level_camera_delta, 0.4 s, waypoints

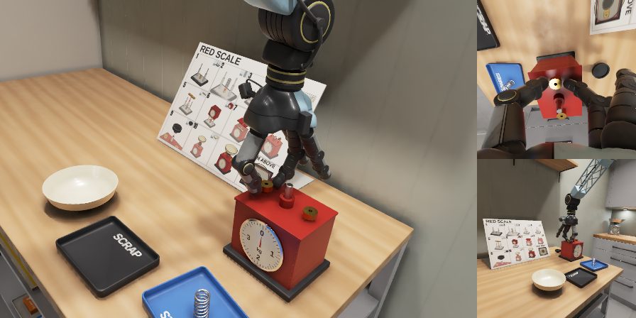R 86 359 575, -1 100 0, 83 1 56, 27, tips 0 -27 176, 30 113 167, 0 23 178, -30 113 167. Camera 514, 5 49 87, 100 -9 0

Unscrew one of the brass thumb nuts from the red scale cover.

R500500500499561499493t500502499i500512491m500496499r500512490
